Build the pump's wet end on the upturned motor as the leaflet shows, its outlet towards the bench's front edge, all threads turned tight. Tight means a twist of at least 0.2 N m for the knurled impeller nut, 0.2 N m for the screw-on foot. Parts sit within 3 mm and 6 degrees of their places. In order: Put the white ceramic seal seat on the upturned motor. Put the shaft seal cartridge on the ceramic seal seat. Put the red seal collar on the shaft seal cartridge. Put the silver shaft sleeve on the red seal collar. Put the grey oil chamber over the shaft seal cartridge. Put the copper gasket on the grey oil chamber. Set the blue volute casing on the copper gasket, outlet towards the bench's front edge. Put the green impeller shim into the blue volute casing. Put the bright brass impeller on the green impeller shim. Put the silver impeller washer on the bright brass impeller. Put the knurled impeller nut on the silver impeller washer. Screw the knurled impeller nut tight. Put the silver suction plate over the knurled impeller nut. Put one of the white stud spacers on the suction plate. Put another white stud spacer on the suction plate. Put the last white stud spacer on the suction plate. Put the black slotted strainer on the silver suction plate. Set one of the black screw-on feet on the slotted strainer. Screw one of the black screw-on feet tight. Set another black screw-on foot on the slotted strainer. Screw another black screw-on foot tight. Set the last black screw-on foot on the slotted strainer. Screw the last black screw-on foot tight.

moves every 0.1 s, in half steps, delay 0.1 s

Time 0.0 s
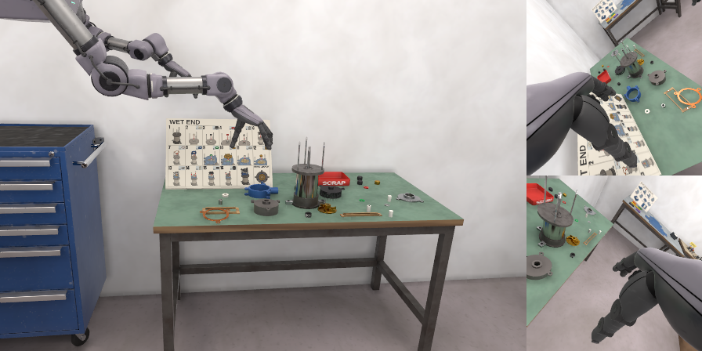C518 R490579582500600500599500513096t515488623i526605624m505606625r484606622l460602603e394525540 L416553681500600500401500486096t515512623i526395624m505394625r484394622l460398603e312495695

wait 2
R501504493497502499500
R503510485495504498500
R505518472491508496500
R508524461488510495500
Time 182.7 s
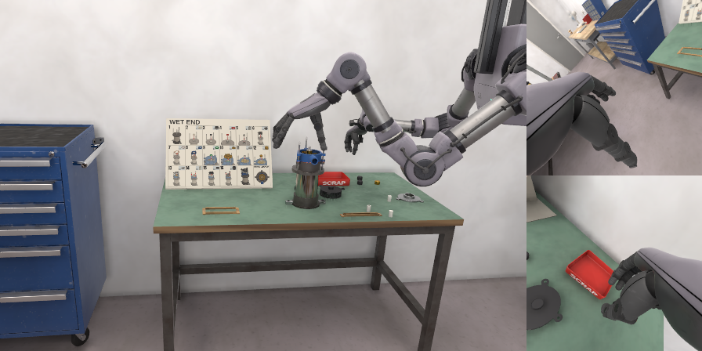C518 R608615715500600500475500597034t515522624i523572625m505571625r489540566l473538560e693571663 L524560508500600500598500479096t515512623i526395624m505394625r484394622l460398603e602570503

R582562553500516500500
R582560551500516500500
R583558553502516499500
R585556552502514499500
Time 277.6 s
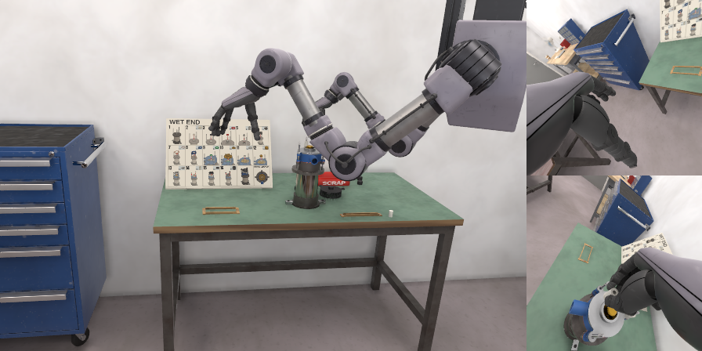C518 R549580657500600499401500515008t515536624i522560625m505559625r488543556l472540551e626579617 L482560533500600500589500455096t515512623i526395624m505394625r484394622l460398603e556570508

R463516507
hold
R499504503502502499500
hold
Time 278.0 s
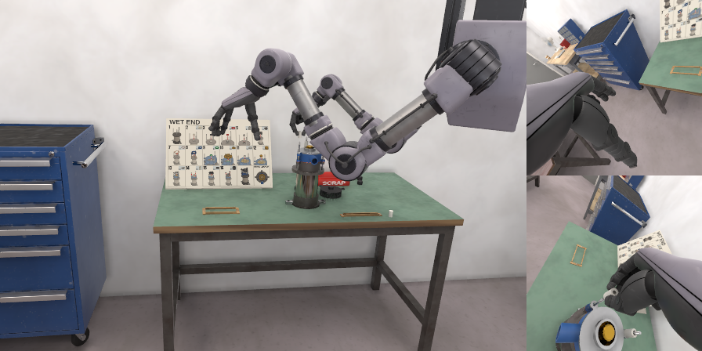C518 R540583658500600500402500520008t515536624i522560625m505559625r488543556l472540551e618576613 L482560533500600500589500455096t515512623i526395624m505394625r484394622l460398603e556570508

hold
R502514499501500502500
R502524499
R501528497
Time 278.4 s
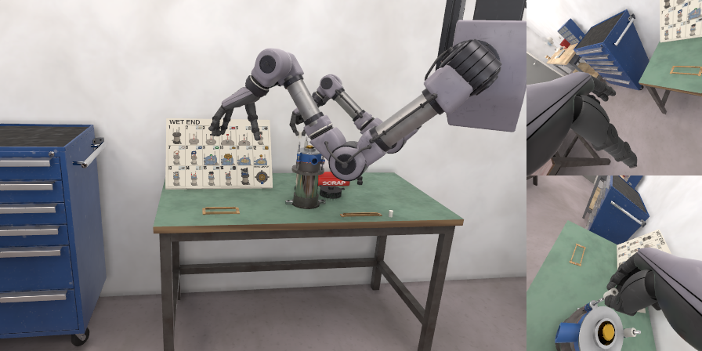C518 R540583658500600500402500521008t515536624i522560625m505559625r488543556l472540551e618577613 L482560533500600500589500455096t515512623i526395624m505394625r484394622l460398603e556570508

R500522500
R500524500
R500528500
R500536500
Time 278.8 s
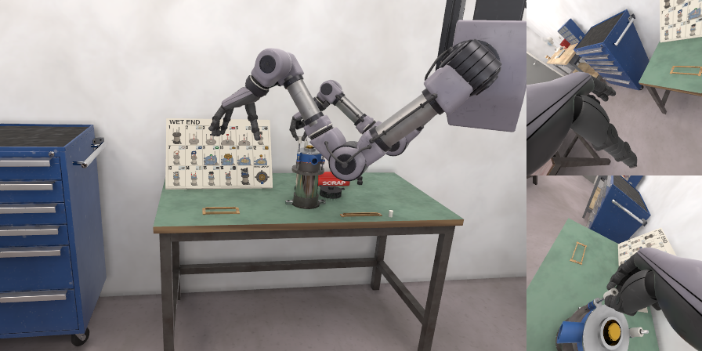C518 R540589658499600500402499521008t515536624i522560625m505559625r488543556l472540551e620578612 L482560533500600500589500455096t515512623i526395624m505394625r484394622l460398603e556570508

R500538500
R500536500
R500528500
R500512500
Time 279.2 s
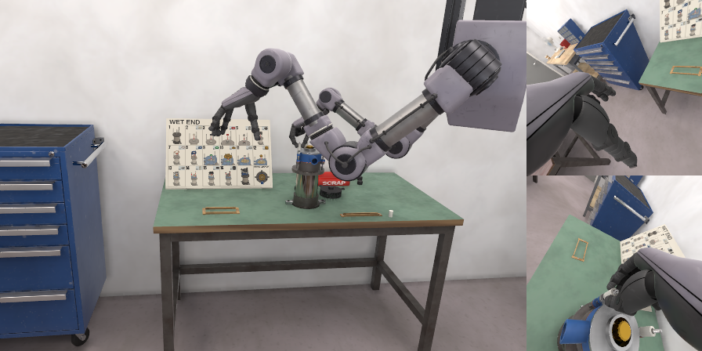C518 R540596658500600500402500521008t515536624i522560625m505559625r488543556l472540551e623580610 L482560533500600500589500455096t515512623i526395624m505394625r484394622l460398603e556570508

R500504500
hold
hold
Rt500506498i500497499m500497499
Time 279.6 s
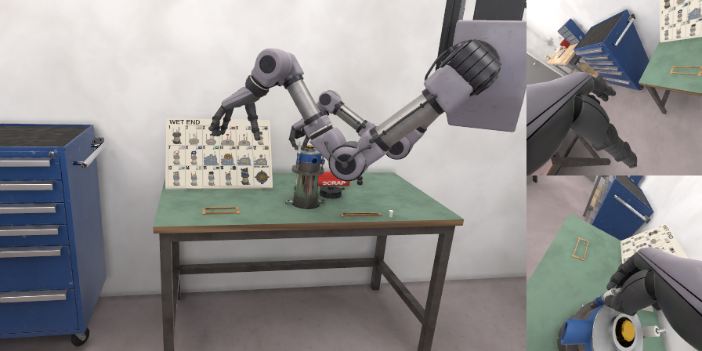C518 R540598658499600500402499521008t515536624i522560625m505559625r488543556l472540551e623581610 L482560533500600500589500455096t515512623i526395624m505394625r484394622l460398603e556570508

Rt501500500i500500501m500499500
Rt500499500i500501500m500501500
hold
Rt500499500i500501500m500501500
Ri500502500m500501500
Rt500495500i501506500m500505500
Rt500494500m500506500r500498504l500499504
Ri500503500m500504500r500497506
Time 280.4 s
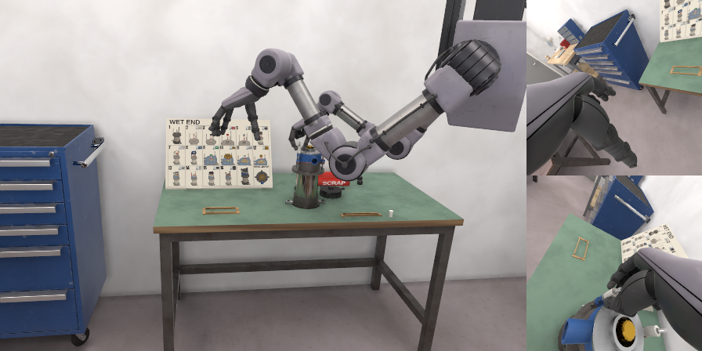C518 R540598658499600500402499521015t515533625i522563625m505562626r488543556l472540551e623581610 L482560533500600500589500455096t515512623i526395624m505394625r484394622l460398603e556570508

Rr500497507l500499504
R500492500i500499500r500499506l500499504
R500482500l500499504
R498468501
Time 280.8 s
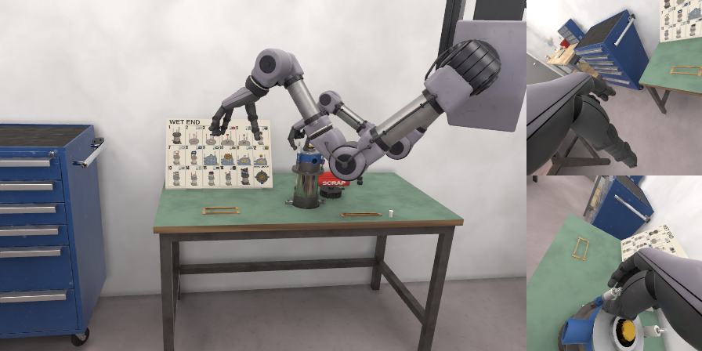C518 R540597658499600500402499521023t515528625i522566625m505566626r489540564l473539556e623581610 L482560533500600500589500455096t515512623i526395624m505394625r484394622l460398603e556570508

R498454501r500500501
R500450500
R500456500
R500466500
